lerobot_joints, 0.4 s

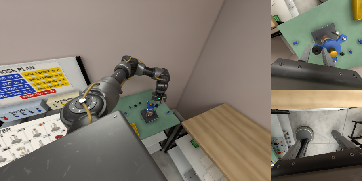R joints -21 130 23 112 -71 32 133, 421 -472 1320, 0 0 -100, 0 -100 0, 110. L joints 85 47 -103 88 -73 -3 -6, 532 391 1031, 0 0 -100, -69 73 0, 37. Torso joints 929. Head 56 41. Camera 97 70 1634, 42 63 -65, 83 -56 0
{"right_j1.pos": -21.0, "right_j2.pos": 129.8, "right_j3.pos": 23.1, "right_j4.pos": 111.9, "right_j5.pos": -71.4, "right_j6.pos": 32.4, "right_j7.pos": 132.9, "right_grip.pos": 100, "left_j1.pos": 85.4, "left_j2.pos": 47.4, "left_j3.pos": -103.3, "left_j4.pos": 88.2, "left_j5.pos": -73.0, "left_j6.pos": -2.6, "left_j7.pos": -6.0, "left_grip.pos": 33, "t1.pos": 929.5, "pan.pos": 56.1, "tilt.pos": 40.8}

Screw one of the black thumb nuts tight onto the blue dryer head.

{"right_j1.pos": -21.1, "right_j2.pos": 129.8, "right_j3.pos": 23.1, "right_j4.pos": 112.0, "right_j5.pos": -71.4, "right_j6.pos": 32.4, "right_j7.pos": 133.0, "right_grip.pos": 100, "left_j1.pos": 85.4, "left_j2.pos": 47.4, "left_j3.pos": -103.3, "left_j4.pos": 88.2, "left_j5.pos": -73.0, "left_j6.pos": -2.8, "left_j7.pos": 51.6, "left_grip.pos": 33, "t1.pos": 930.0, "pan.pos": 56.1, "tilt.pos": 40.8}
